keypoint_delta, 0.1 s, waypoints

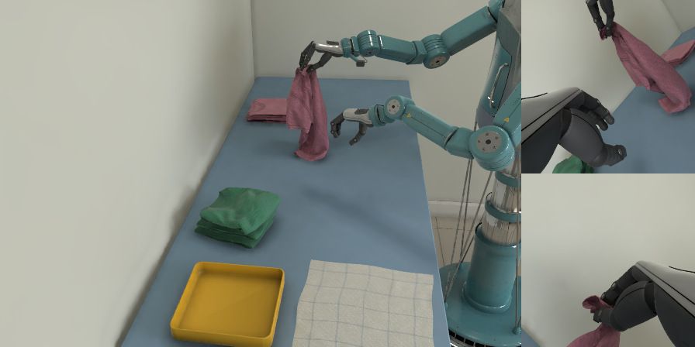R 121 616 1699, -69 73 1, -73 -69 1, 1, tips 16 34 125, 22 50 126, 4 49 127. L 233 765 1473, -29 93 24, 79 37 -48, 37, tips 15 -21 124, 21 -73 125, 4 -73 125. Base. Camera 966, -2 52 86, 100 4 0

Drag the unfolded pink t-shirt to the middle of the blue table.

R500501500494496500501502499t504537481i496475487m501486491 L500501500504501498497498502i500500499m500499500 B500499500
